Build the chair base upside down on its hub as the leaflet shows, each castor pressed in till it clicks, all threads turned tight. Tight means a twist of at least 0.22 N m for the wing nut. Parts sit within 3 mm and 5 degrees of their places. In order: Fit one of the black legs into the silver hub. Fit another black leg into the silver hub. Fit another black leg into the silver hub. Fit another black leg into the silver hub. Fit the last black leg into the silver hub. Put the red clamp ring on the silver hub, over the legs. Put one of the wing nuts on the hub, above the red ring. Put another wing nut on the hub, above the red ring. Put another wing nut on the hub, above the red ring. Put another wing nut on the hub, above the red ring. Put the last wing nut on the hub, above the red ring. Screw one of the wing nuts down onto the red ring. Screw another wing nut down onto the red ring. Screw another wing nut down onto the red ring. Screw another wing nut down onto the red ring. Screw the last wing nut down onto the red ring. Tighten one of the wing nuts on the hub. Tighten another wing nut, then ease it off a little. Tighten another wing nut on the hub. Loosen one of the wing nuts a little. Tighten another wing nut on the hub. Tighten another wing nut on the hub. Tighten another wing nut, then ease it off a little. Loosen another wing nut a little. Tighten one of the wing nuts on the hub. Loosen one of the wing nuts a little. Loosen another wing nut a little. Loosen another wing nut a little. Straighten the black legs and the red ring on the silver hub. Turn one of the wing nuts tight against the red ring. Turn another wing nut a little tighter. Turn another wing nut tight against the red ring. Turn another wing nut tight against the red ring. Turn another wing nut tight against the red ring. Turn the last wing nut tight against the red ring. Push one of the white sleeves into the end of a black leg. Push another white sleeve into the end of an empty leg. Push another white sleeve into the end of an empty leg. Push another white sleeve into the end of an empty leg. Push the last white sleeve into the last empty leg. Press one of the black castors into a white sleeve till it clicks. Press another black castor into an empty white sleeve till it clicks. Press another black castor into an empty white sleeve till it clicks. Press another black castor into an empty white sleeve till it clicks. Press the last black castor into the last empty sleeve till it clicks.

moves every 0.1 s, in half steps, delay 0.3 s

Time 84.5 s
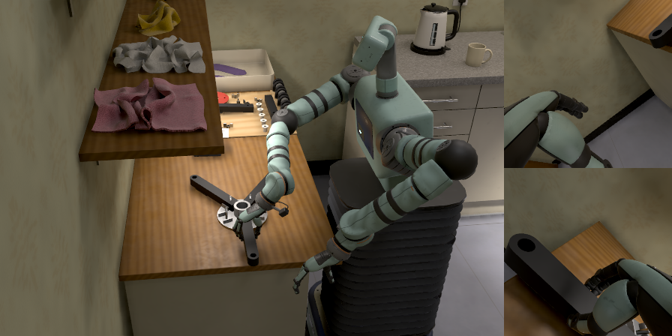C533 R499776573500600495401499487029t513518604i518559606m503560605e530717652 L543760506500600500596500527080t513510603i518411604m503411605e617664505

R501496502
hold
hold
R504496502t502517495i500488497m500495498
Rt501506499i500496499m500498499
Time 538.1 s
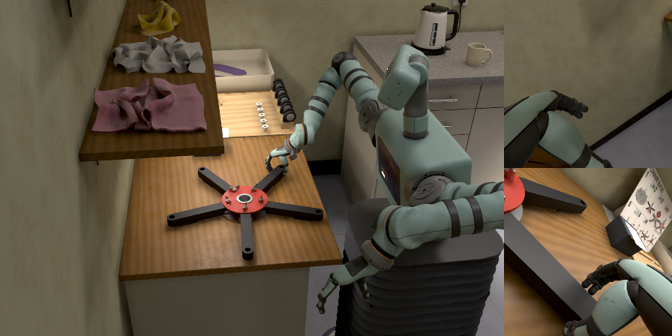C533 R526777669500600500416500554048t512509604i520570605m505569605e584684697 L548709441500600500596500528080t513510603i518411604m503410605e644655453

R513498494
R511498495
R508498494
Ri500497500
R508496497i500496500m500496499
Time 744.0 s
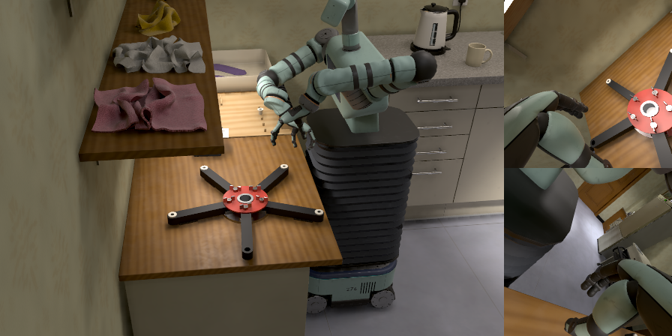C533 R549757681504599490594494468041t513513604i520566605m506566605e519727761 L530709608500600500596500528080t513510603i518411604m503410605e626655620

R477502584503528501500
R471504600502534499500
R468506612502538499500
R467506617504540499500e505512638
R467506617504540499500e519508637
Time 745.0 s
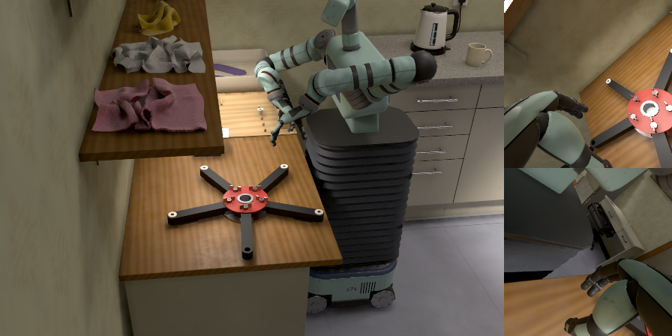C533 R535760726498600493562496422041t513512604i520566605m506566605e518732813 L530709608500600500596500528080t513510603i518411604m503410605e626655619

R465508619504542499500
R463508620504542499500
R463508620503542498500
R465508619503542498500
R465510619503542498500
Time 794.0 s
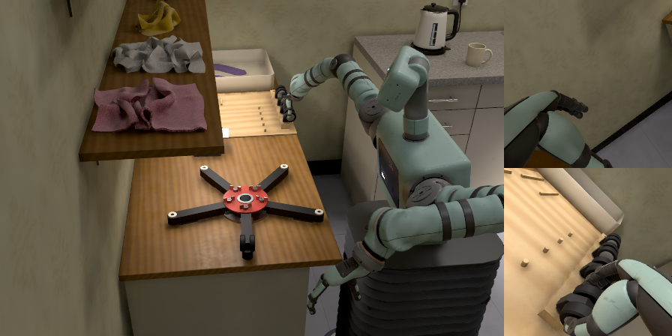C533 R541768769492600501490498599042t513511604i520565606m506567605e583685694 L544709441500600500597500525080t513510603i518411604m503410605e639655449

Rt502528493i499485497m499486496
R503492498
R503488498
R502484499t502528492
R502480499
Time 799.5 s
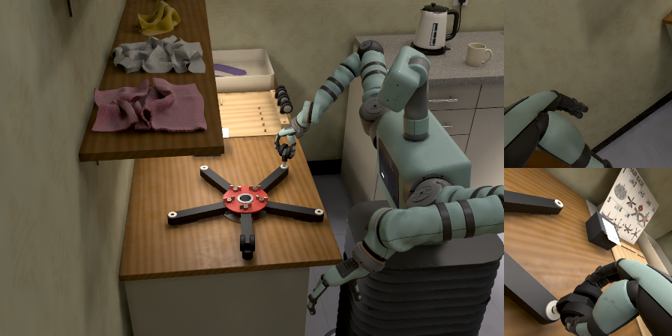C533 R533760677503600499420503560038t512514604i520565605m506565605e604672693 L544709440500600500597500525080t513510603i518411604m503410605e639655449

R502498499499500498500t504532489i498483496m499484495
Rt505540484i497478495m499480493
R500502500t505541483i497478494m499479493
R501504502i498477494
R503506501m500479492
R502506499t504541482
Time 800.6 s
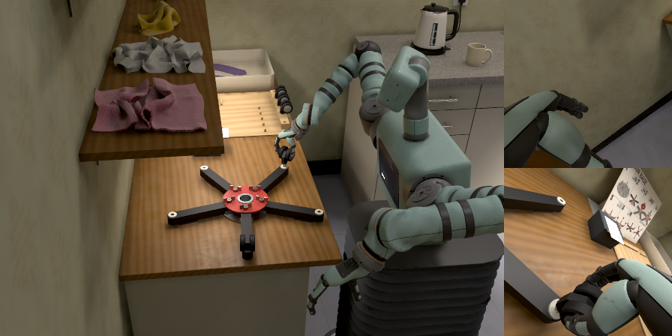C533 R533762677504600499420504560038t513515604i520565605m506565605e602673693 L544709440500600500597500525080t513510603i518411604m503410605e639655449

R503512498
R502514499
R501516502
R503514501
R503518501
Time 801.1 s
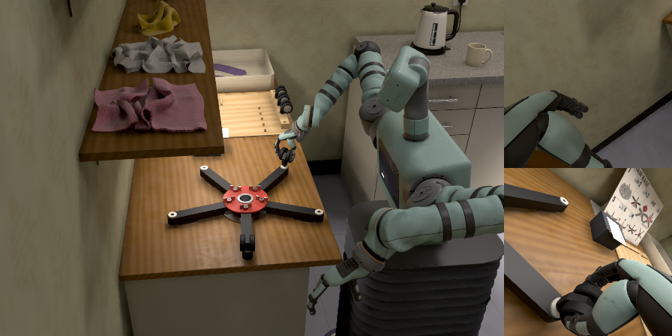C533 R533764677503600499418503558038t514515604i520565605m506565605e601673693 L544709440500600500597500525080t513510603i518411604m503410605e639655449

R503522501
hold
hold
R503512501
R503506501
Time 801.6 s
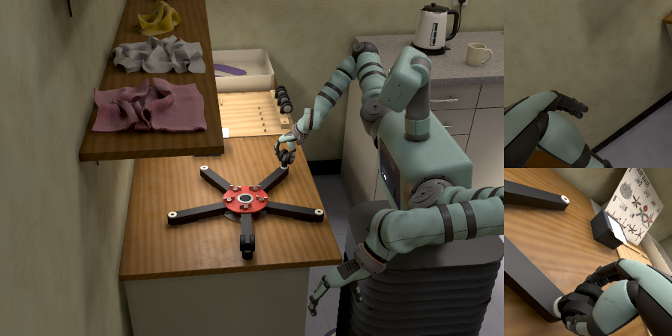C533 R533766677502600500418502558037t513515604i520565605m506565605e599674693 L544709440500600500597500525080t513510603i518411604m503410605e639655449

R503500501
R502494499
R502492499
R502490499
hold
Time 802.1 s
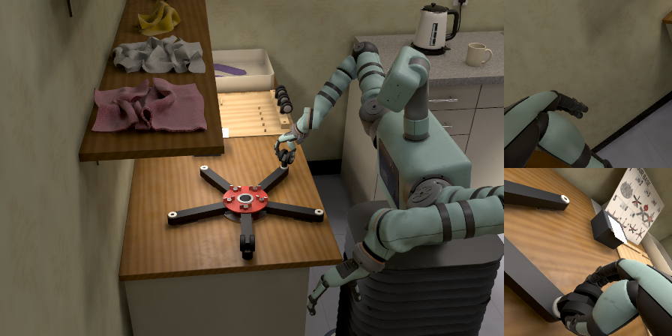C533 R533766677503600499418503558037t513515604i520565605m506565605e600674693 L544709440500600500597500525080t513510603i518411604m503410605e639655449

R502490499
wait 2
Rt501523494i499488498m499489497
Rt500501500i500500501m500499500
Rt500499500i500501500m500501500
Rt500499500i500501500m500501500
Rt500499499i500502499m500502499
Rt500498500i500502500m500502500
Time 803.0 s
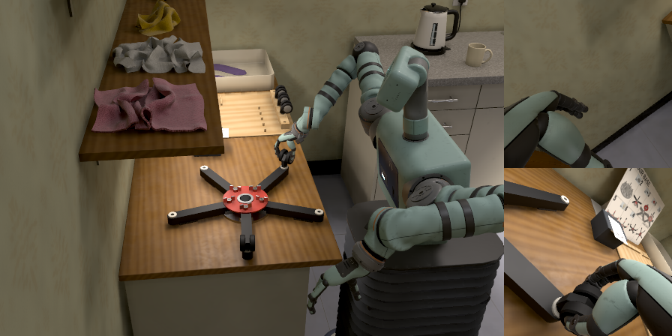C533 R533766677503600499418503558040t513513605i520565606m506565605e601673693 L544708441500600500597500525080t513510603i518411604m503410605e639655449

Rt500491500i500508500m500509500
Rt500489500i500511500m500512500
Rt500493500i500507500m499508500
Rt500498500i500501499m499502500
Rm499498500
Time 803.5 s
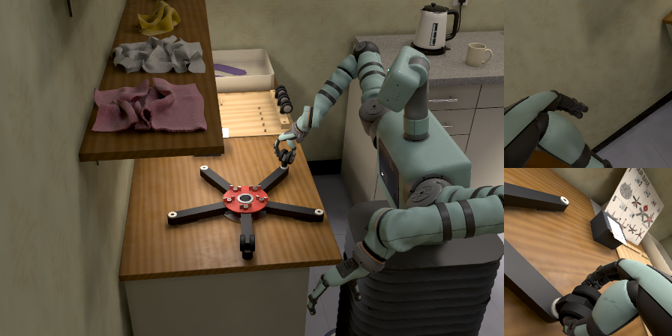C533 R533765677503600499418503558049t513509604i520570606m506570605e601673693 L544709440500600500597500525080t513510603i518411604m503410605e639655449

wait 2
Rm500499500
hold
R503490501
R503478501
R502462499e528496498
R502446499e538494496
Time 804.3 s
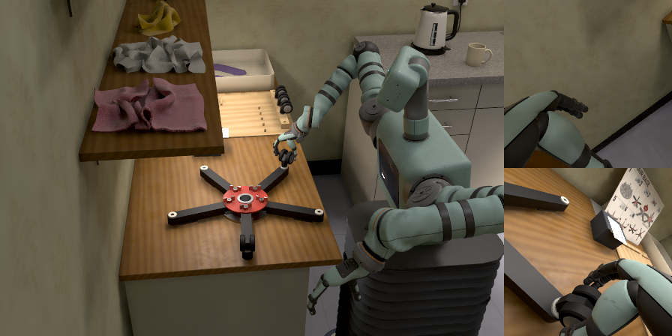C533 R533765677503600499418503558061t513503604i520575605m505576605e601673693 L544709440500600500597500525080t513510603i518411604m503410605e639655449

R503442501e539492493
R503450501
R502466499
R500484500
R501494502
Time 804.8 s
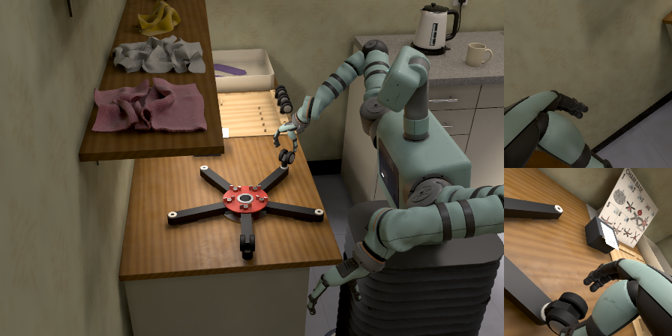C533 R533756677503600499418503558061t513503604i520575605m505576605e609671692 L544709440500600500597500525080t513510603i518411604m503410605e639655449

hold
hold
B500498500
B500492500
B500482501
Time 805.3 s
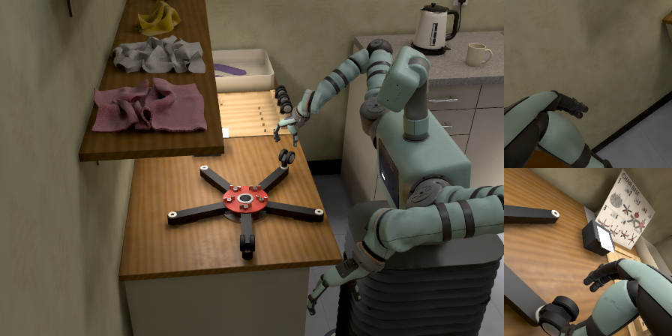C533 R533750677503600499418503558061t513503604i520575605m505576605e612671691 L544709440500600500597500525080t513510603i518411604m503410605e639655449

B500473501
R501504512498500501500 B500464502
B500456502
B500449502
B501444502
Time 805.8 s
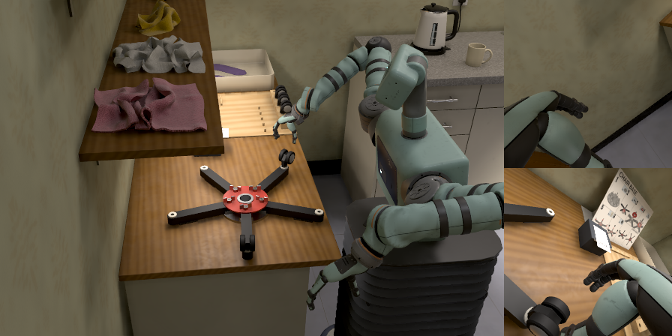C533 R533749683503600500418503558061t513503604i520575605m505576605e611671699 L543709446500600500597500526080t513510603i518411604m503410605e639655457

B501439503
R501498502 B500435503
B500433503
B500433503
B500434502
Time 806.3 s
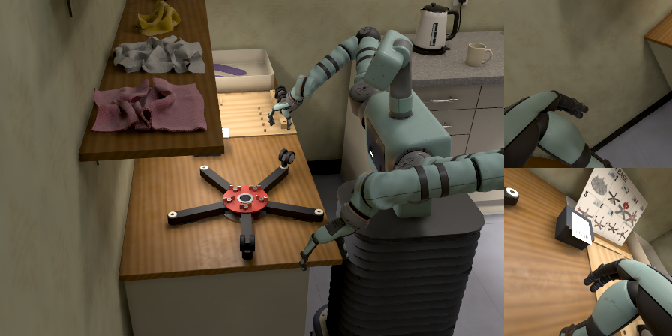C533 R529750712503600499418503557061t513503604i520575605m505576605e607671727 L542709475500600500596500527080t513510603i518411604m503410605e637655486

B501435502
B501439503
B500443503
B500449502
B500456502
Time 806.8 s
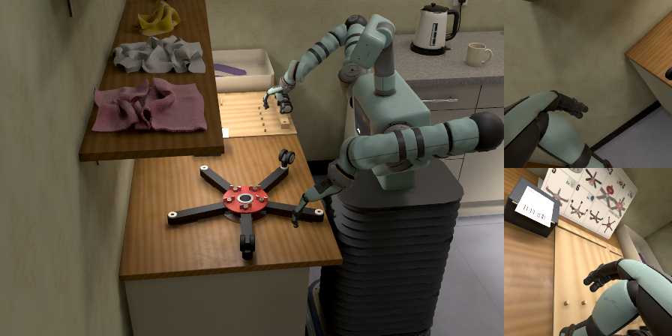C533 R525750745503600499417503556061t513503604i520575605m505576605e602671764 L540708509500600500596500527080t513510603i518411604m503410605e635655523

B500464501
B500472501
B500481501
B500491500
hold
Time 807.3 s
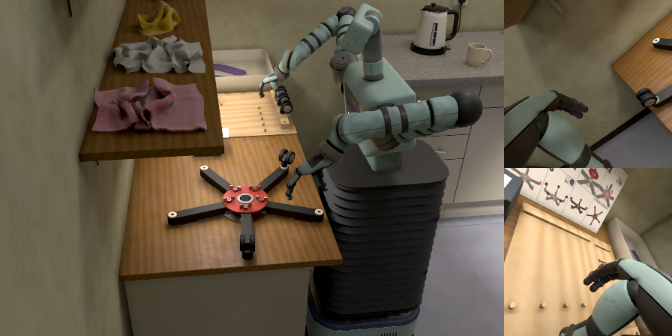C533 R521750775503600499417503555061t513503604i520575605m505576605e599671791 L538708539500600500596500528080t513510603i518411604m503410605e633655550

hold
hold
hold
hold
R507502524498510501500
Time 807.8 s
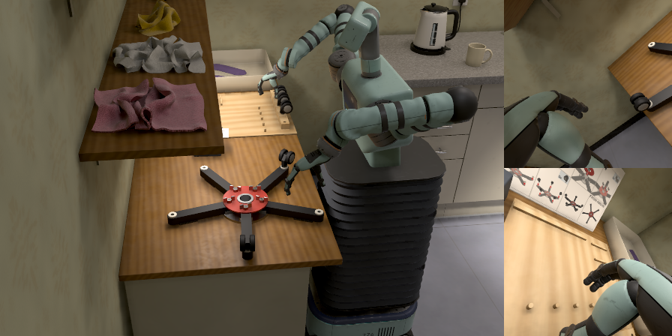C533 R520750779503600499417503555061t513503604i520575605m505576605e598671796 L537709543500600500596500528080t513510603i518411604m503410605e632655555

R516502545499522503500
R523504562499534503500
R525506580499542503500
R528510590499546503500
R531512598501550504500e509502499
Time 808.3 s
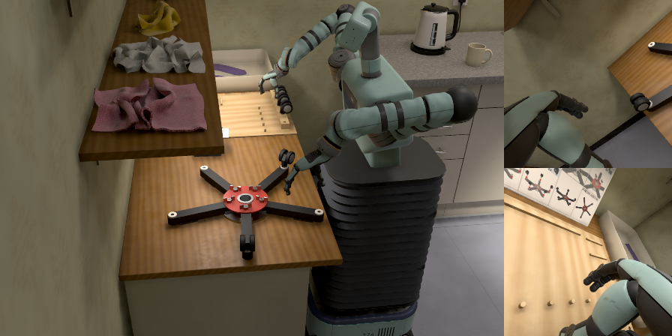C533 R521751784502600498421502562061t513503604i520575605m505576605e600670795 L537709543500600500596500528080t513510603i518411604m503410605e632655555

R531510602502552503500e506506501
R532510599502552503500t500501500i500499500
R529508589502548503500m500499500
R525506575502540503500
R518506558504530502500
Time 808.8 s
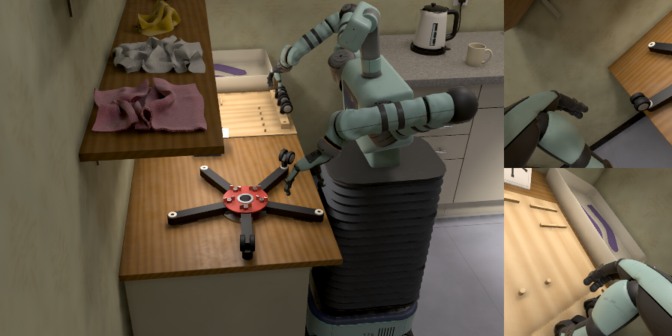C533 R529754809498600498456501590061t513503604i520575605m505576605e603670795 L537709543500600500596500528080t513510603i518411604m503410605e632655555

R513506540503522501500
R508502519
R503498505
hold
hold
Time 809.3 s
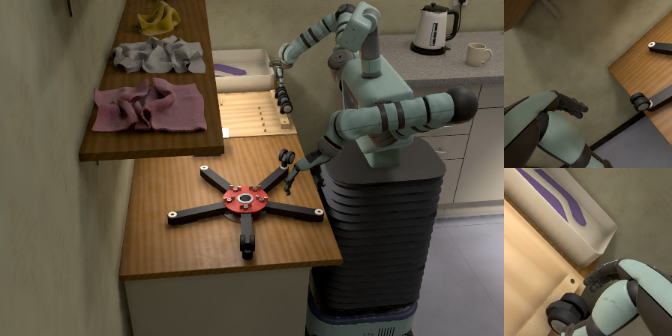C533 R534757828495600500490500599059t513503604i520575605m505575605e599670795 L537709543500600500596500528080t513510603i518411604m503410605e632655555

R502506499501500502500
R503518498501500504500
R503524498502500506500
R503526501501500504500
R503526501
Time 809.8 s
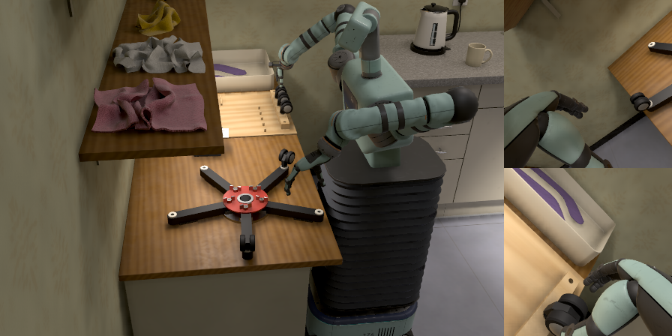C533 R534759829494600501491499600059t513503604i520575605m505575605e598670795 L537709543500600500596500528080t513510603i518411604m503410605e632655555

R502524499
R502516499
R502510499
hold
R503500501
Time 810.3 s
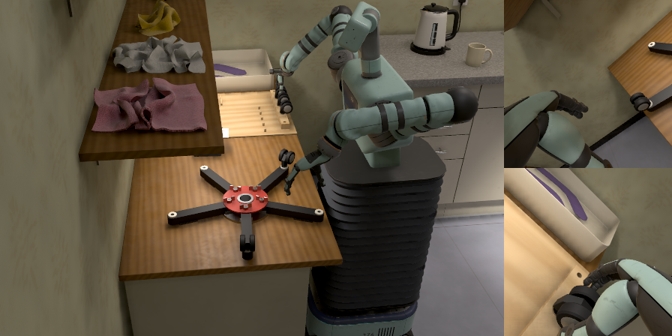C533 R534767829492600501491498600059t513503604i520575605m505575605e594672797 L537709543500600500596500528080t513510603i518411604m503410605e632655555

Rt500503500i500496500m500497500
Rt500505500i500494500m500495500
Rt500505500i500494500m500495500
R502496499t500505500i500494500m500495500
Rt500505500i500495500m500495500
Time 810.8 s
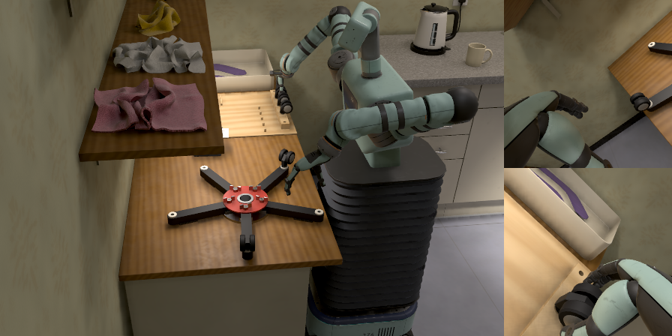C533 R535768829492600501491498600056t513505604i520572605m505573605e593672797 L537709543500600500596500528080t513510603i518411604m503410605e633655555

Rt500505500i500495500m500495500
Rt500504500i500495500m500495500
Rt500499500i500501500m500495500
Rt500509499i500497500m500496499
Rt501521497i499492499m500493498
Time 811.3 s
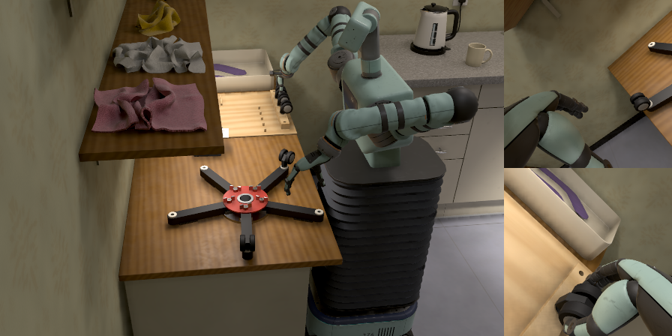C533 R535768829492600501491498600042t513511604i520565605m505566605e593672797 L537709543500600500596500528080t513510603i518411604m503410605e632655555

R502496499t502529493i499487498m500489496
R502494499m500488496
R502490499t502528493i499485497m500485496
R502486499i498484497
R503480501
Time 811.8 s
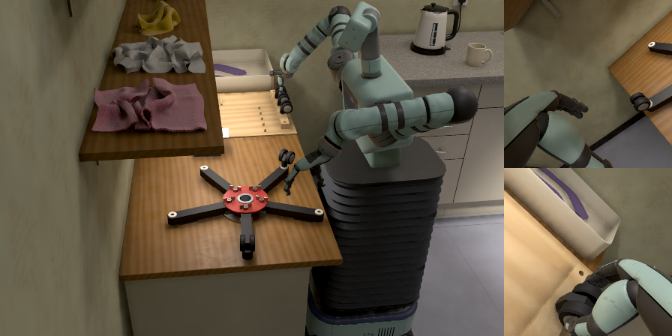C533 R534768829492600501491498600039t513513604i520564605m505565605e593672797 L537709543500600500596500528080t513510603i518411604m503410605e632655555

R503472501e522498497
R502466499
R502468499
R502474499
R503484501
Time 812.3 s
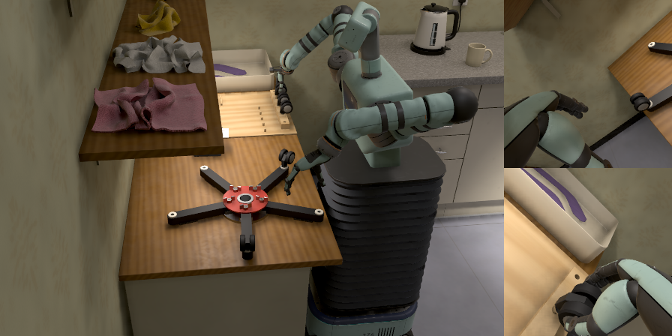C533 R534763829492600501491498600038t513513605i520564605m506564605e596671796 L537709543500600500596500528080t513510603i518411604m503410605e633655555

hold
R502496499
hold
R502492499
R501472497
R499450491500496500500
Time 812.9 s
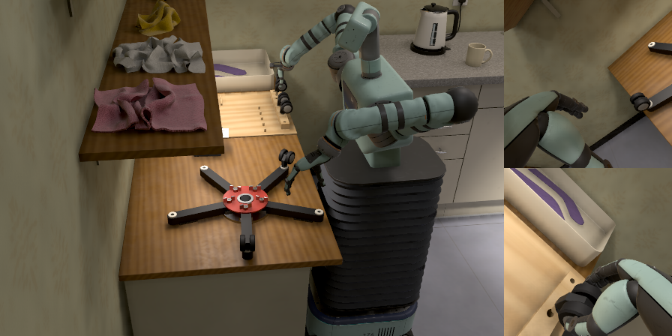C533 R534759829492600501491498600038t513513605i520564605m506564605e599670795 L537709543500600500596500528080t513510603i518411604m503410605e632655555

R488434469500488500500
R475430447500480500500e530494491
R462440424500470500500e519500496
R453454406499464498500e503502501
R450472399499460498500e485504506
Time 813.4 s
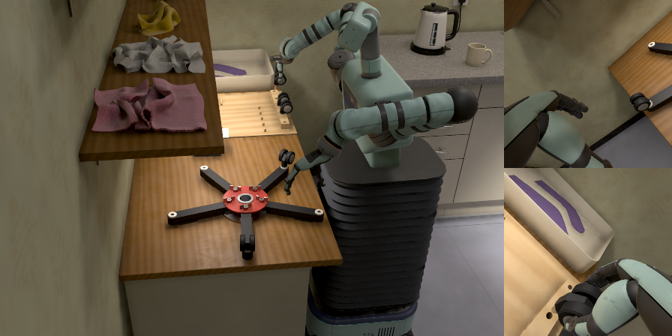C533 R532748824492600501484498599038t513513605i520564605m506564605e604668794 L537709543500600500596500528080t513510603i518411604m503410605e632655555

R448488395499458498500e468506510
R446494394499458498500e456508513
R447498391499458498500e446512513
R447498391499458498500e437514511
R446498394499458498500
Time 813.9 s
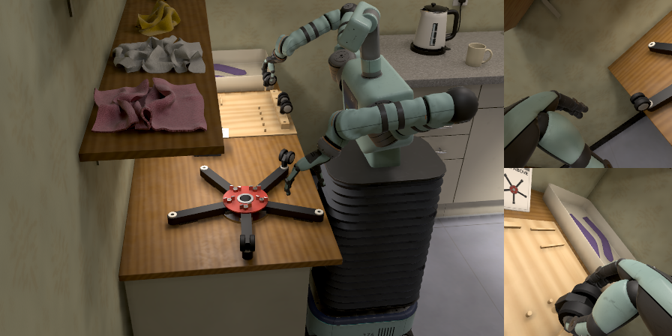C533 R519740797494600498450498587038t513513605i520564605m506564605e602669794 L537709543500600500596500528080t513510603i518411604m503410605e632655555

R446496394500456500500
R448496393500456500500
R448496393499458498500
R447498391499458498500
R446498394500458500500
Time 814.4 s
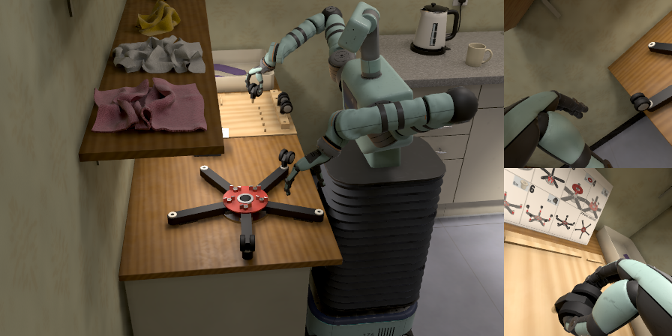C533 R505740771497600497422499563038t513513605i520564605m506564605e584673797 L537709543500600500596500528080t513510603i518411604m503410605e633655555

R446496394500458500500e406516470
R448496393500458500500e409512463
R448496393500458500500
R448498393500458500500
R445498392500458500500
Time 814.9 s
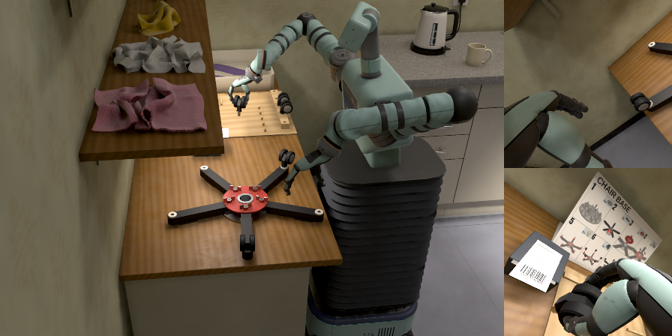C533 R488740738500600497403501524038t513513605i520564605m506564605e558678793 L537709543500600500596500528080t513510603i518411604m503410605e633655555

R446496394500458500500
R446496394499458503500
R446502394499458503500
R449508394501458502500
R450522399501460502500e444528415
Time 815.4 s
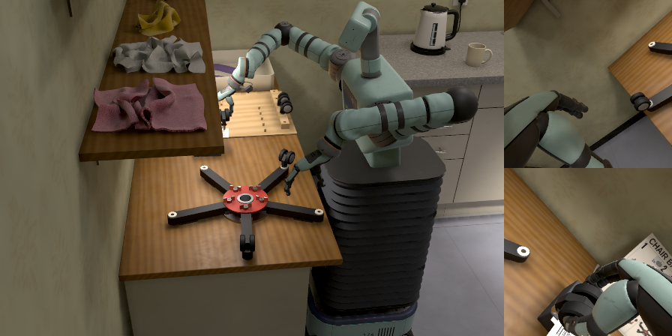C533 R473740708503600499401502483038t513513605i520563605m506564605e535683778 L537709543500600500596500528080t513510603i518411604m503410605e633655555

R453538406499462503500
R461552425499470503500
R473562446499478503500
R486560473499488503500
R495548493
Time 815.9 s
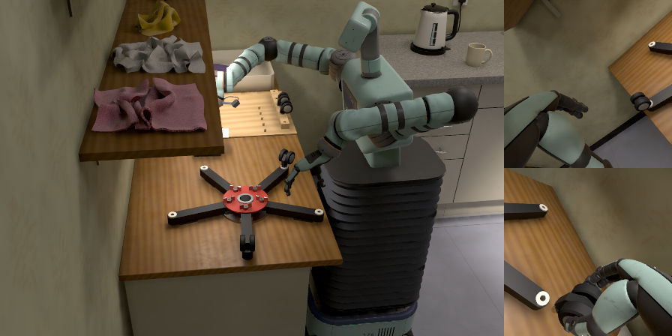C533 R459747680503600502415503448038t513513605i520563605m506564605e519691756 L537709543500600500596500528080t513510603i518411604m503410605e633655555

R501526502498500501500
Rt503528492i499486497m498486495
hold
hold
hold
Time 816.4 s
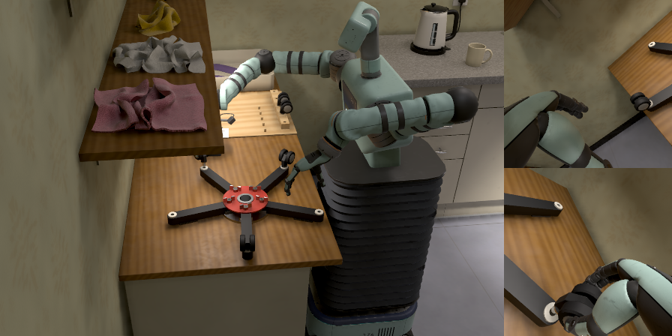C533 R456759674502600502419503441038t513513605i520563605m506564605e516701747 L537709543500600500596500528080t513510603i518411604m503410605e633655555

hold
R501496504t501528492m500487496
hold
hold
R502496503
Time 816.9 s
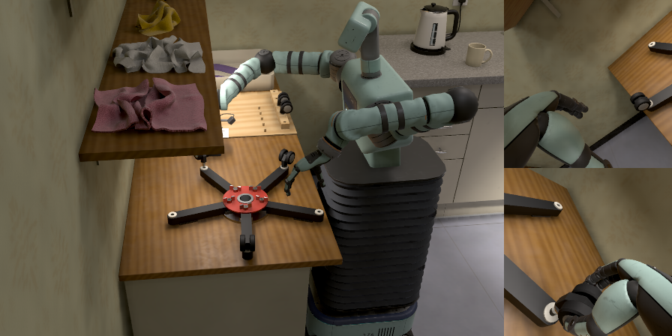C533 R456759674502600502419502441038t514513605i520564605m504563605e516701747 L537709543500600500596500528080t513510603i518411604m503410605e633655555

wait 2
R504498502499496498500
R504498502497494499500
R502498503497496499500
R502500503
hold
